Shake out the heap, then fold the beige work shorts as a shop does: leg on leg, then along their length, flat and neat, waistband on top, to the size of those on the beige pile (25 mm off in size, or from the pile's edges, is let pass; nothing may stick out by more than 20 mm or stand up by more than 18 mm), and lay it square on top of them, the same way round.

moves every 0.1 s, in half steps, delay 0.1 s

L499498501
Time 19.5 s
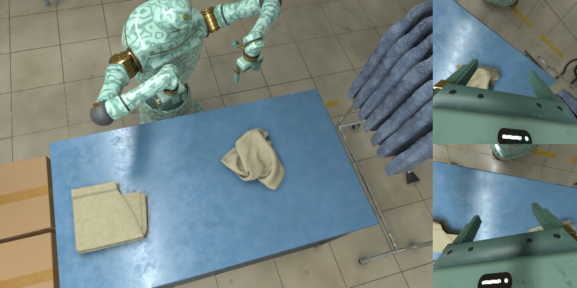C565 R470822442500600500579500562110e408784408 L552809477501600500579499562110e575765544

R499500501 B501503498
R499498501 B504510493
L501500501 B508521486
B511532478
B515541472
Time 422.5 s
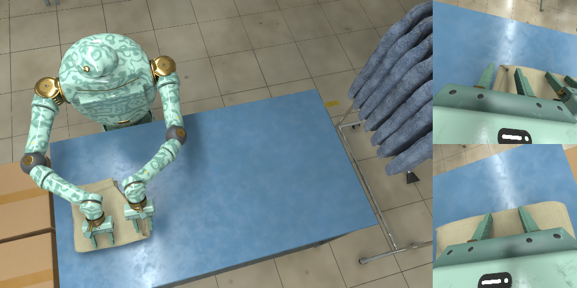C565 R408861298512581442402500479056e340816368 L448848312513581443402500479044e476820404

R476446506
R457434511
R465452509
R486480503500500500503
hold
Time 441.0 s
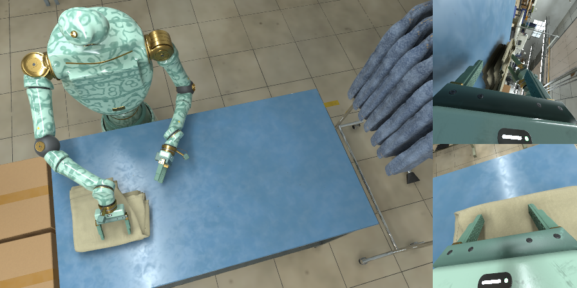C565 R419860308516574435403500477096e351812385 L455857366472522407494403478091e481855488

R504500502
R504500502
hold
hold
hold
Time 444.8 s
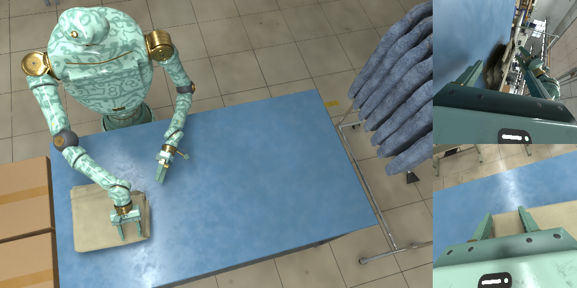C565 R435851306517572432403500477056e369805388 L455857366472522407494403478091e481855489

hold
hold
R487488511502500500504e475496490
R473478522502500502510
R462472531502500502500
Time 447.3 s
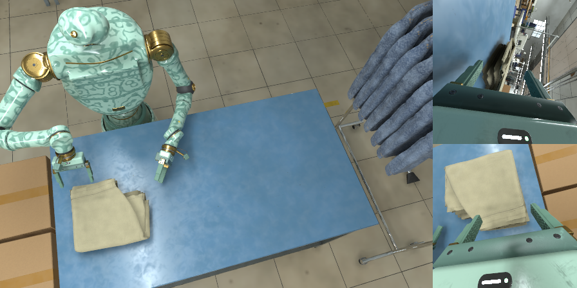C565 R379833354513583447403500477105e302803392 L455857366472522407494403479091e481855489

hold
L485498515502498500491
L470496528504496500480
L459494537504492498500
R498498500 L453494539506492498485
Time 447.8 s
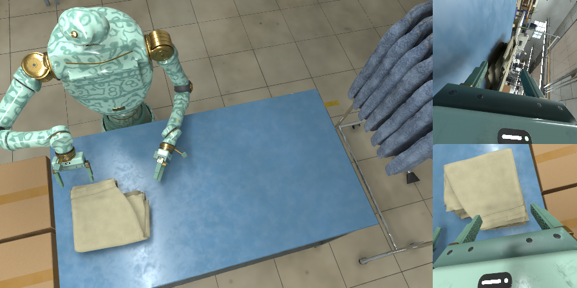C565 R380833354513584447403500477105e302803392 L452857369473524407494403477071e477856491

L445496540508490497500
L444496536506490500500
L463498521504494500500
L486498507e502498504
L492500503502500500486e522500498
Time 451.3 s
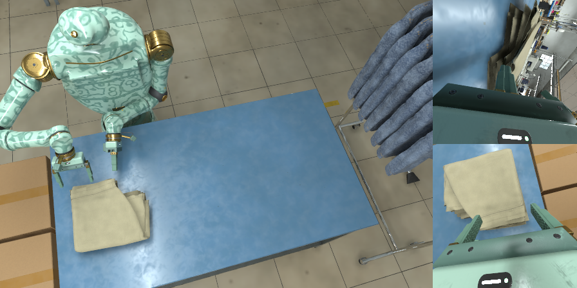C565 R379833354513584447403500477105e302803392 L406860379504544410502410456000e447858482

L500500500
L500502500
hold
hold
hold
L500498500e513500489
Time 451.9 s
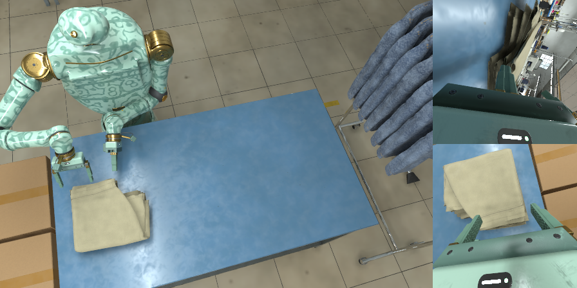C565 R379833354513584447403500477105e302803392 L406860379504544410502410456000e448858482

Le532498472
Le545496459
L500500498e543494457
L493506488498492500500e508494465
L486512477496482500500e468494474
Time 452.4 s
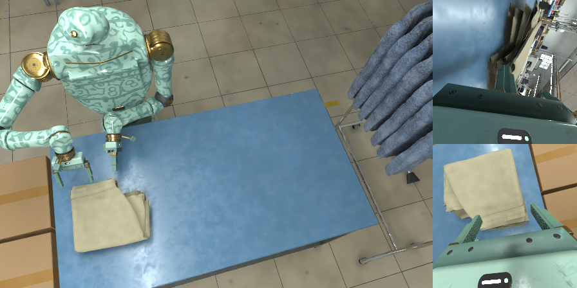C565 R379833354513584447403500477105e302803392 L406860378504544410502410456000e455857474

L484512471496480498500
L488508469496484498500e466490472
L496504474e484490473
L503500480498496500500e497492480
R500500502 L503500484
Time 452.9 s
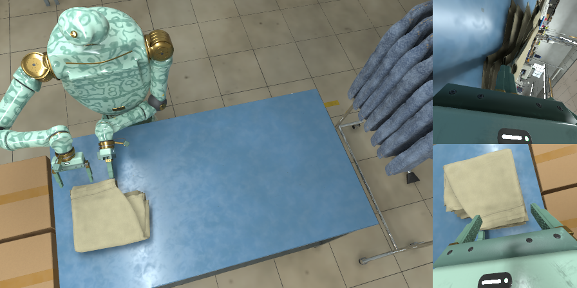C565 R379833354513584447403500477105e302803392 L403863371516541410507409460000e448855467

L503498486
L503500490
L502500494
hold
hold
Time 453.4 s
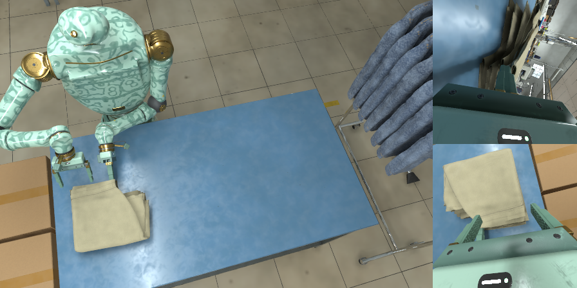C565 R379833354513584447403500477105e302803392 L404863368517540410507408460000e448854465

L499498512
L496498524500500500520
L493496539
L491492545500500500540
L493484549500500500535
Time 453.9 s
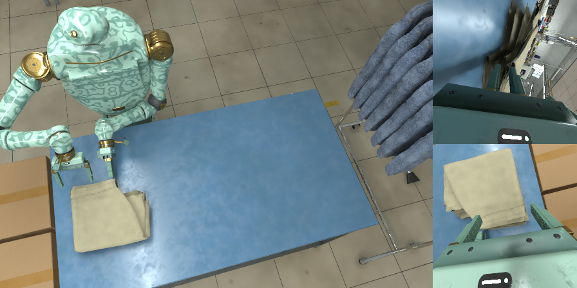C565 R379833354513584447403500477105e302803392 L403862374517540410507409460035e448855468

L497474546
L498480530e509504507
L499492512e519498481
L502496502500500500515e522496474
L504490506e515498487
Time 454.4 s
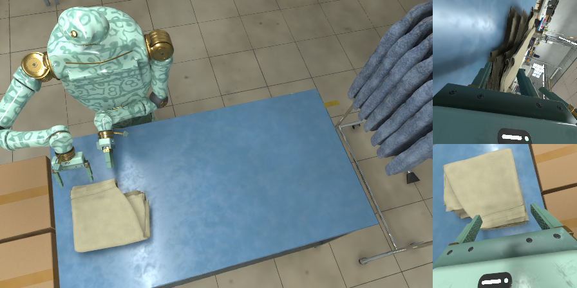C565 R379833354513584447403500477105e302803392 L402859382517540410507409460068e449856472

L507486512
L505490508
L502496502
hold
hold
L503484492506500502479
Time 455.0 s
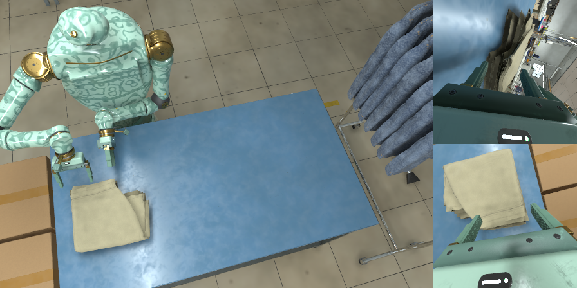C565 R379833354513584447403500477105e302803392 L403857383516541410508409460070e451856471

L505472482512500501500
L503476486510500501500e490492475
Le512492471
L502494494502500502470e516492469
L506488477510500503500e498488468
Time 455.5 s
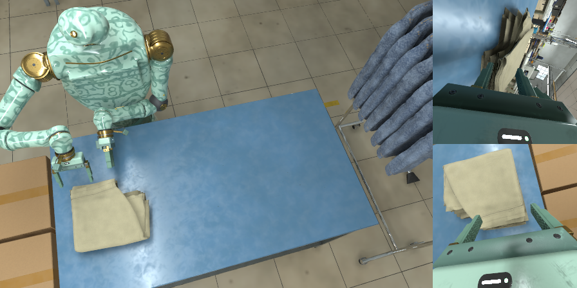C565 R379833354513584447403500477105e302803392 L404853380516546413508411455049e450855466

L509486459518500503489
L510492449522500504500
L512502447522500504492
L512508449518500505500
L511514457512500503500e507480457
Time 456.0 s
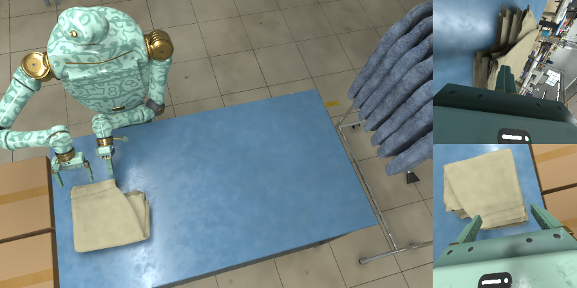C565 R379833354513584447403500477105e302803392 L406851370515559421511419442000e446851457

L506528475506500502500e528488468
L503540492e529498488
L502544500
L500536502
L500522502
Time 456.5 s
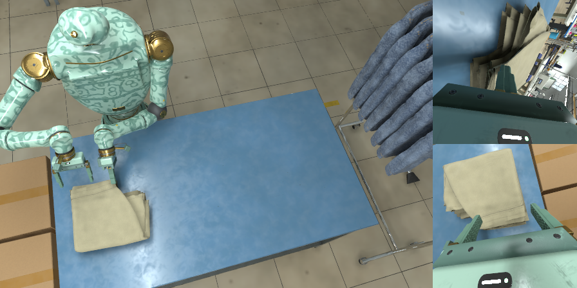C565 R379833354513584447403500477105e302803392 L408859363514564425512423437000e450848451

L500504500
L500486500
L502470496
L505458490
L513460483
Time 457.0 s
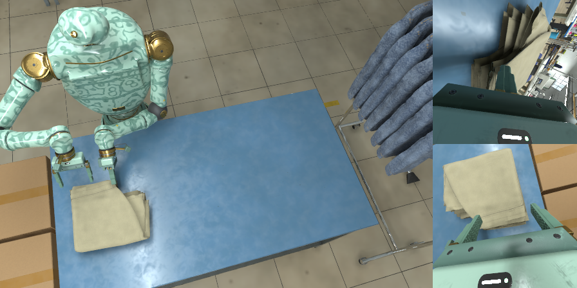C565 R379833354513584447403500477105e302803392 L408858363514564424512423437000e450848451

L518476471
L520496467
L516520475
L507534487
L502538498
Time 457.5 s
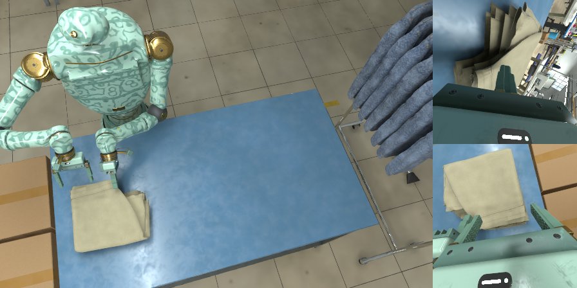C565 R379833354513584447403500477105e302803392 L412855356514564425512423437000e451845447

L502532502
L500520502
L500502502
L500480504
L497460508e494496494
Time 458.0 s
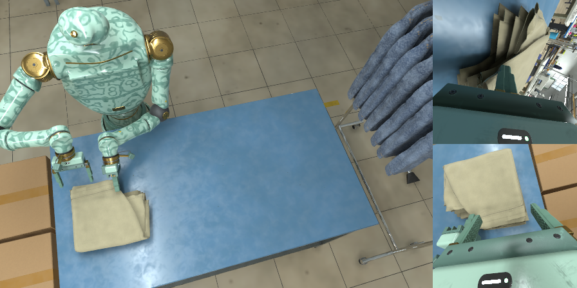C565 R379833354513584447403500477105e302803392 L412861356514564424512423437000e453846448

L491444521
L490448531500502500510
L493468537498502500500
L495486538494504498518
L495496544492506499500
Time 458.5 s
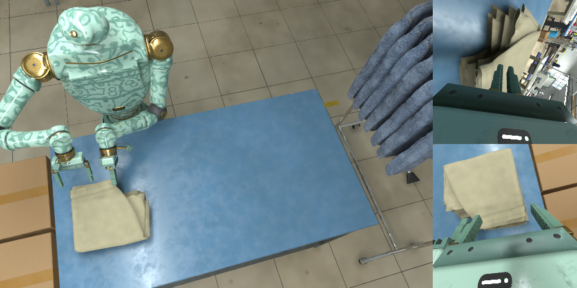C565 R379833354513584447403500477105e302803392 L410850362513564424511423437010e450847449

L498496550490508499519
L500496554490508499500
L502500554490510499522
L506506552488510497500
L509512547488510497514
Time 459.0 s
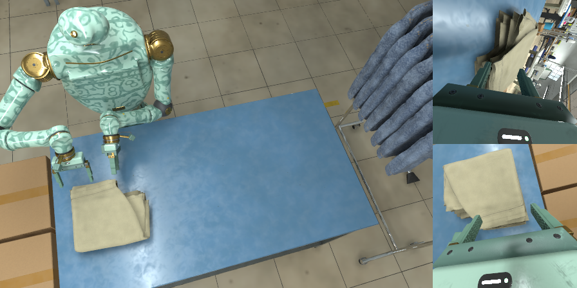C565 R379833354513584447403500477105e302803392 L410850375508557418506418444065e457852459

L509514541490510499500
L508512529492508501500e545500519
L505508516e527498508
hold
hold
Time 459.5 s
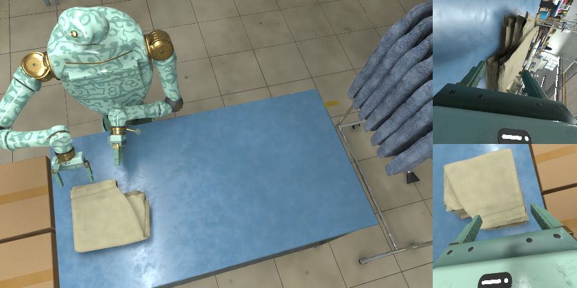C565 R379833354513584447403500477105e302803392 L412853384502550413501413450079e468854466

hold
R500494502 L500494500e494498506
R500482502e496476502 L500484502e483492519
R500468502e496460504 L500470502e478482528
R498458502e496450506 L500458502e476470528
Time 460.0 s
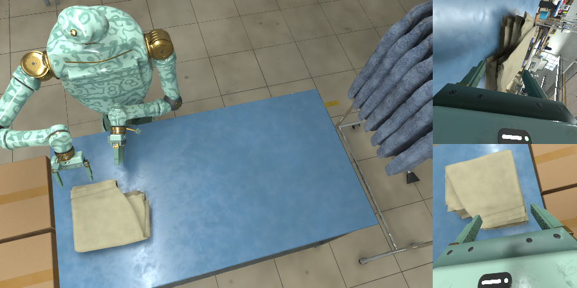C565 R379830354513584447403500477105e302800392 L412851384502550413501413450079e467853468

R500448500e499444508 L500450502e474464526
R500446500e499442508 L500448502e475460522
R500450502e499448508 L500450502e481460517
R500454502498500500500e499452508 L500454500e485460515
R500458500e499454508 L500458500e487460515
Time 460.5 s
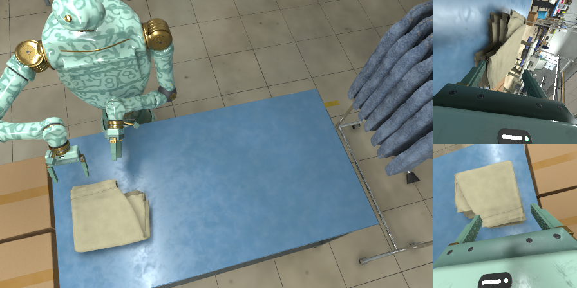C565 R379817354513584447403500477105e301786394 L412837384502550413501413450079e460844474

R500458500e499454508 L500458500e489458513
R500458502e499452508 L500458502e489458513
R500458502e499454508 L500458502e489458513
R500458500e500454506 L500458502e489458513
R500460500e500456506 L500460500e491458513
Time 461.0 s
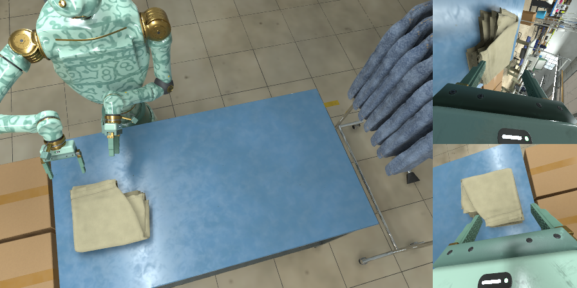C565 R379806354513583446403500477105e301774395 L412826384502550413501413450079e457833477

R500458500e500454506 L500458500e489458513
R500458500502500500500e500454506 L500456500e487458513
R500460502e500454506 L500460502e487458513
R502464502e500456506 L500466502e489458515
R500474500e500464506 L500474500e491462517
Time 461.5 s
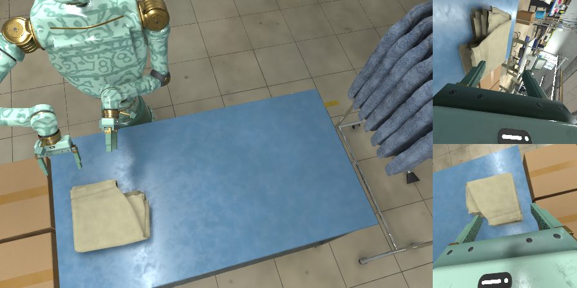C565 R379795354513584447403500477105e301761397 L412815384502550413501413450079e454821481

R500486500e498478504 L500486500e487478515
Le489494509
hold
hold
hold
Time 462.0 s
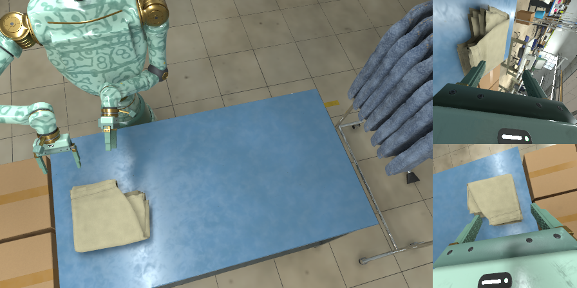C565 R379793354513584447403500477105e301757398 L412813384502550413501413450079e451817483

hold
hold
hold
hold
hold
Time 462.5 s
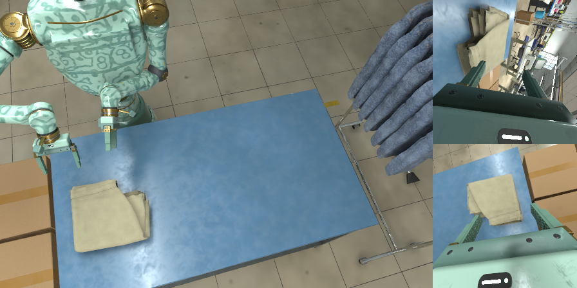C565 R379793354513584447403500477105e301756398 L412813384502550413501413450079e451817483

hold
hold
hold
hold
hold
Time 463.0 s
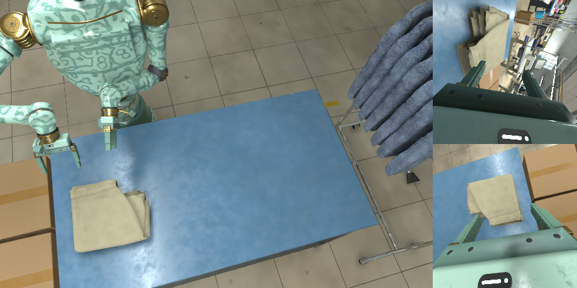C565 R379793354513584447403500477105e301756398 L412813384502550413501413450079e451817483

done
